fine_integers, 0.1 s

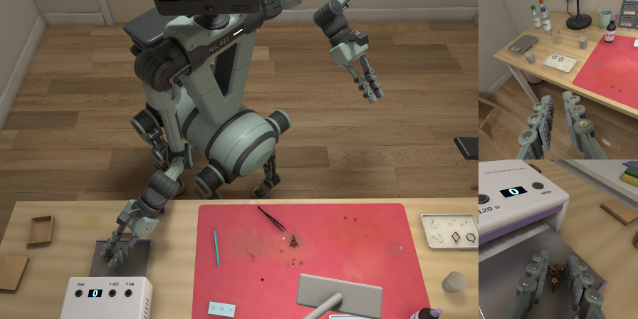R 292 -598 45, -5 -82 -57, -100 7 0, 24. L 528 158 254, 82 -7 -57, -9 -100 0, 16. Camera 794 -603 1025, -40 39 -83, 71 71 -2
29185,-59807,4493,15765,-16929,8248,2448,52766,15788,25356,27436,-1189,14344,1552

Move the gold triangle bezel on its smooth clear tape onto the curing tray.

29620,-59872,3504,15779,-16926,8233,2240,52772,15782,25369,27435,-1187,14347,1552
